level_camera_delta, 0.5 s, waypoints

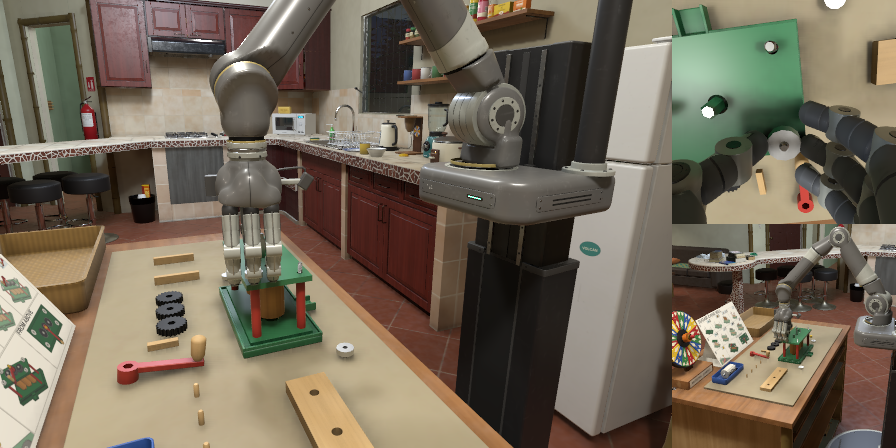R -135 251 653, 0 100 0, 23 0 -97, 26, tips 0 -26 176, 30 21 178, 0 23 179, -30 22 178. Base. Camera 412, 0 26 96, 100 0 0

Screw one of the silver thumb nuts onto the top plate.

R500499501500536500483t500509497i500497499m500496498r500497499 B500500500
